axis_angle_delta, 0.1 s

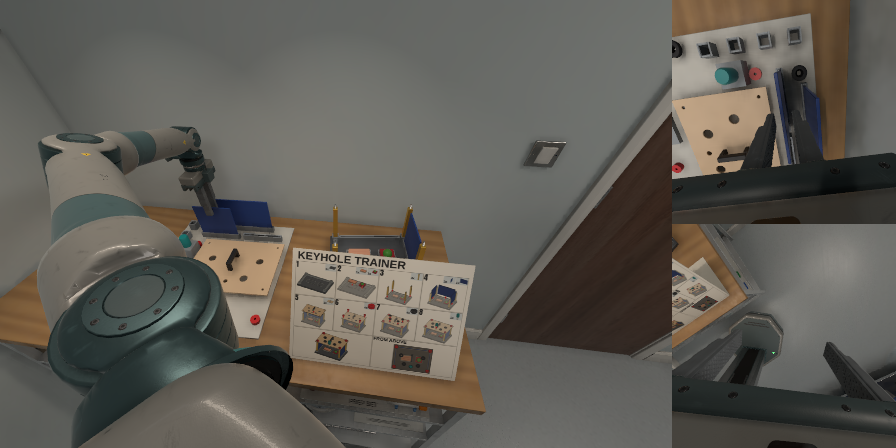R 467 -233 502, 0 0 -100, 0 -100 0, 128. L 284 913 146, 0 0 -100, 74 67 0, 26. Base. Head 47 41. Camera 111 65 723, 51 55 -66, 74 -68 0

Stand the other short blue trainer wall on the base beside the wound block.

right position: 0.0 0.0 0.0; rotation: 0.37 -0.93 -0.06 0.1
left position: 0.0 0.0 -0.7; rotation: 0.58 -0.76 0.30 0.1
base: 0.0 0.0 0.0
